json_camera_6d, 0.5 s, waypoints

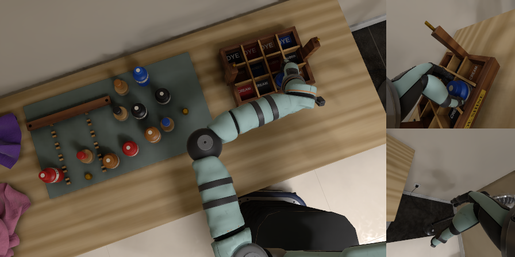R 762 21 932, -1 12 99, 31 -94 12, 81, tips 13 -10 103, 18 89 104, 3 90 105. L 291 -160 1132, -5 12 99, -5 99 -12, 45, tips 12 -11 105, 18 -68 106, 3 -68 106. Base. Camera 1978, 0 -12 -99
{"right": {"position": [0.762, 0.021, 0.932], "rotation": [-0.951, -0.307, 0.034, 0.308, -0.944, 0.120], "gripper": 0.081, "thumb": [0.013, -0.010, 0.103], "index": [0.018, 0.089, 0.104], "middle": [0.003, 0.090, 0.105]}, "left": {"position": [0.291, -0.160, 1.132], "rotation": [0.997, 0.057, 0.048, -0.051, 0.991, -0.122], "gripper": 0.045, "thumb": [0.012, -0.011, 0.105], "index": [0.018, -0.068, 0.106], "middle": [0.003, -0.068, 0.106]}, "base": [0.000, 0.000, 0.000]}

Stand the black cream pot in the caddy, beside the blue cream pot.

{"right": {"position": [0.762, 0.021, 0.932], "rotation": [-0.951, -0.307, 0.033, 0.309, -0.944, 0.120], "gripper": 0.081, "thumb": [0.013, -0.010, 0.103], "index": [0.018, 0.089, 0.104], "middle": [0.003, 0.090, 0.105]}, "left": {"position": [0.291, -0.163, 1.110], "rotation": [0.997, 0.057, 0.048, -0.051, 0.991, -0.121], "gripper": 0.045, "thumb": [0.012, -0.011, 0.104], "index": [0.018, -0.068, 0.105], "middle": [0.003, -0.069, 0.106]}, "base": [0.000, 0.000, 0.000]}
